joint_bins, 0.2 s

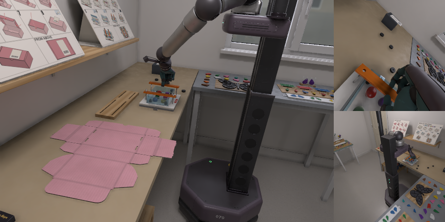R joints -61 104 -47 90 55 36 89, 428 6 859, -4 -1 -100, -1 -100 1, 9, tips 19 30 107, 18 62 108, 6 45 63, -10 43 56, -22 41 51. Torso joints 965. Base. Camera 188 1274 1294, 15 -90 -42, -98 -20 7

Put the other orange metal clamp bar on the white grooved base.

129 127 131 126 121 126 138 0 128 128 128 128 128 128 128 128 128 128 128 128 128 128 128 128 128 128 128
